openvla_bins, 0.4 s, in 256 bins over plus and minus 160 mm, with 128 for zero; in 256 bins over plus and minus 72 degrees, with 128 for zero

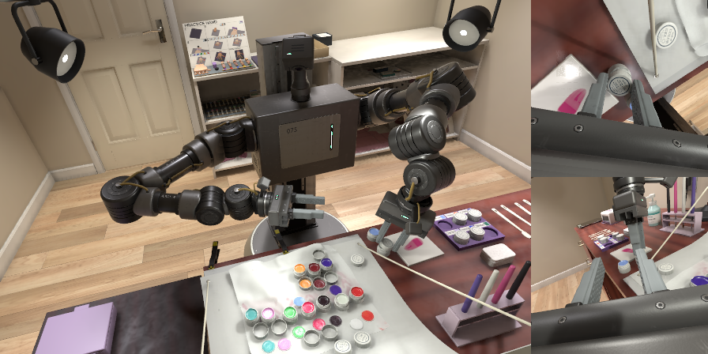R 135 76 801, 98 4 -21, -20 59 -78, 41. L 296 156 771, -15 77 63, -84 -43 33, 30. Base. Camera 623, -8 -82 -57

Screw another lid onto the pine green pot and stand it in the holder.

128 128 128 128 128 128 96 125 128 129 127 128 128 3 128 128 128
